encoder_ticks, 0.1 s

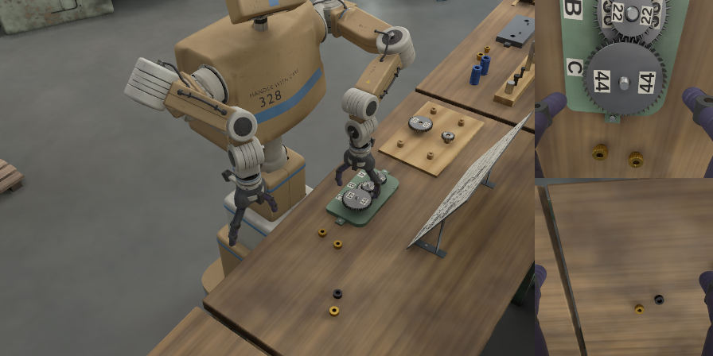R joints -27 142 22 126 -49 25 69, 316 -356 236, 0 0 -100, 0 100 0, 126, tips 0 -74 146, 0 74 147. L joints 96 -7 -110 86 -69 7 17, 348 31 92, 0 0 -100, 97 24 0, 99, tips 0 58 146, 0 -57 147. Torso joints 553. Base. Camera 1055 -968 1308, -54 49 -69, 71 70 -6
1745,3658,2295,3486,1490,2336,2829,126,0,-74,146,0,74,147,3144,1971,791,3026,1259,2125,2240,99,0,58,146,0,-57,147,553,0,0,2048

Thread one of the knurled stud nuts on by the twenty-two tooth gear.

1745,3658,2295,3486,1490,2336,2829,126,0,-74,146,0,74,147,3149,1971,796,3029,1253,2131,2241,99,0,58,146,0,-57,147,553,0,0,2048
